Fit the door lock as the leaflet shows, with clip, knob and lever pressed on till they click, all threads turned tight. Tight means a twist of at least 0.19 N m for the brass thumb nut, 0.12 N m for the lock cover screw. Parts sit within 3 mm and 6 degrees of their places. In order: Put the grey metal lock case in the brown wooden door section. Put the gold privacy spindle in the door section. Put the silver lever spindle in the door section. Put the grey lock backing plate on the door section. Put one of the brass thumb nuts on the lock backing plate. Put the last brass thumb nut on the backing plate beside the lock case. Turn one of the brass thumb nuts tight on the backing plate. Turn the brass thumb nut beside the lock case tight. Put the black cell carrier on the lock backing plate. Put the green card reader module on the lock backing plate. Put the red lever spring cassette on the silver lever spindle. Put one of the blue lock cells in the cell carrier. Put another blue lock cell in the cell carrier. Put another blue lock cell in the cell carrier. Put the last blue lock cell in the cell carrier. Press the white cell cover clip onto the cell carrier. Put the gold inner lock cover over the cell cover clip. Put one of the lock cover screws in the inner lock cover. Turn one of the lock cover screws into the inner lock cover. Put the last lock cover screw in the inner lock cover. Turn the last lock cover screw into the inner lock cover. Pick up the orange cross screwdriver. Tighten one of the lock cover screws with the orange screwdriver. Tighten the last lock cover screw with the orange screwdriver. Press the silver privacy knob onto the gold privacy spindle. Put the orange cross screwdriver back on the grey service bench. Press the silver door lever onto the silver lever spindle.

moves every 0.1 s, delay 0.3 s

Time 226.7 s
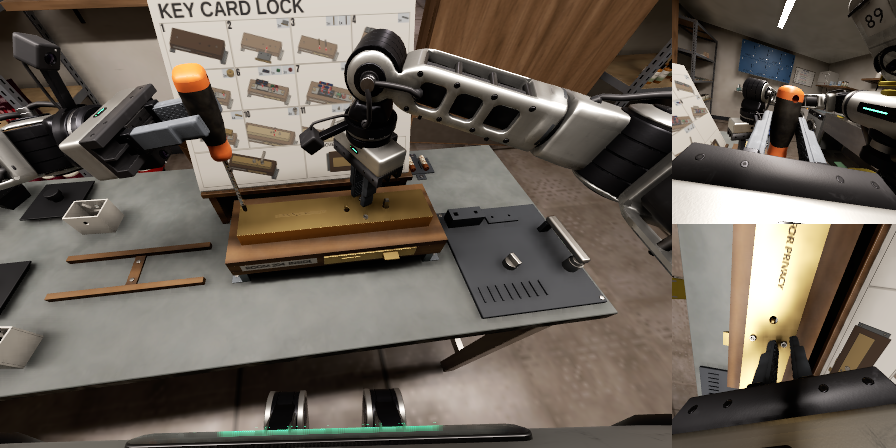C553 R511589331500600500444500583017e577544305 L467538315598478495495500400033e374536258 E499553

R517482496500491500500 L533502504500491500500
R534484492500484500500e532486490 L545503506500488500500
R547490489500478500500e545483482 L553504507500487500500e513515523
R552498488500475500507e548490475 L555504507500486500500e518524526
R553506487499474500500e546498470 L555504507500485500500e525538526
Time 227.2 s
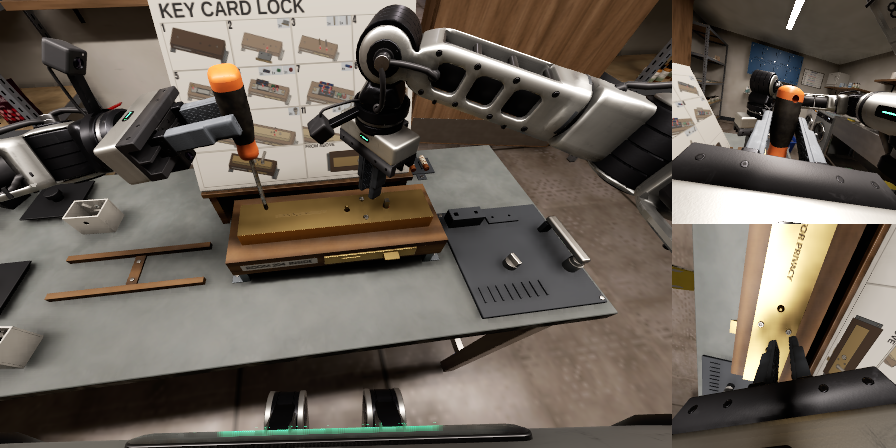C553 R516582330500600500437500578015e580541304 L477539316598478504504500400033e375538260 E499553

R553511487499473500500 L554505506500486500500
R552514488500474500500 L547508505500488500500
R551517489500475500500 L537510504500490500500
R550521488500475499500 L522513503499493500500
R548525488500475499500 L509515502
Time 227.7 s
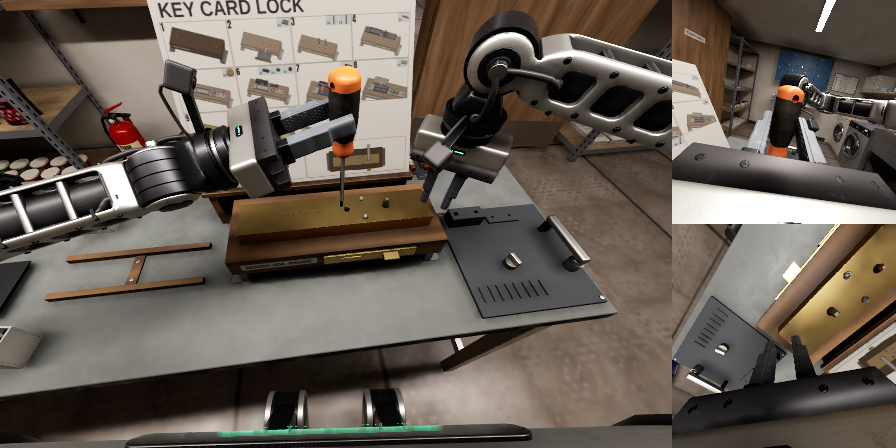C553 R543584323500600500409500541022e604537290 L506541320594478528528500404033e387554273 E499553

R547526489500476500500 L502511501500499500500
R547526489499477500500
R547526490500477500500
R543525491500479500500
R530521493500485499500
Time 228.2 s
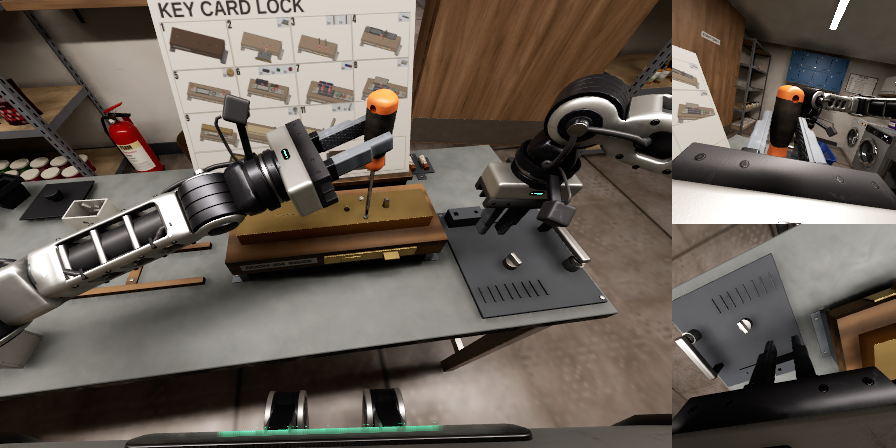C553 R570596317499600500400499498022e621538269 L514547321591478535536500407033e399573273 E499553

R517516496500491499500
R507508498
hold
R500500500
hold
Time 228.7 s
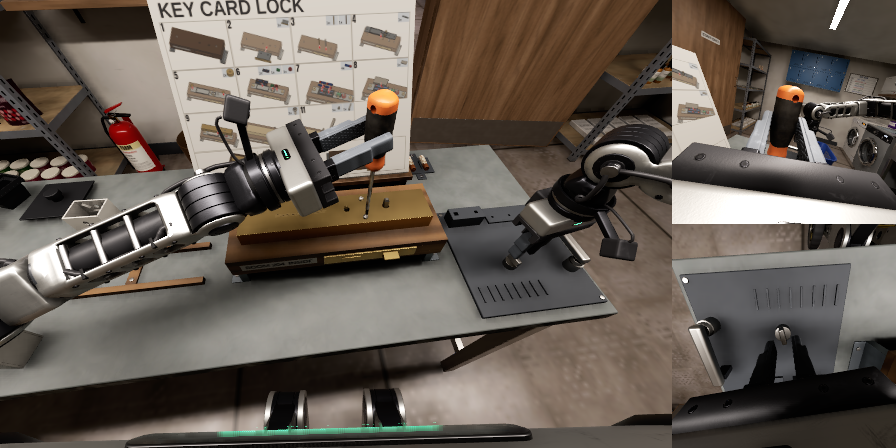C553 R586607313500600499405500470022e626536256 L514547321591479535536500407033e399573273 E499553

L500500499500499500500
L500500499501493500500
L500499500501487500500e520533478
L500499501501483500500
L499499501501483500500
L499502501500486500500
